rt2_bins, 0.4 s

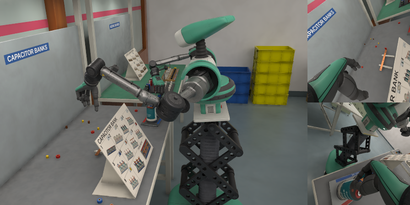R 308 -338 139, 1 0 -100, -55 83 0, 0, tips 19 39 122, 18 51 123, 6 45 70, -10 42 62, -21 41 56. L 518 418 346, 0 0 -100, -76 65 -1, 73, tips 15 -3 125, 24 -91 126, 6 -91 126, -10 -40 66, -21 -39 59. Base. Camera 58 1493 784, 15 -92 -36, -99 -15 -3

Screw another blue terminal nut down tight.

0 128 128 128 128 128 128 216 125 113 131 125 142 131 128 128 128 128 128 128 128 128 128 128 128 128 128 128 128 62 128 128 128 128 128 128 128 128 128 128 128 128 128 128 128 128 128 128
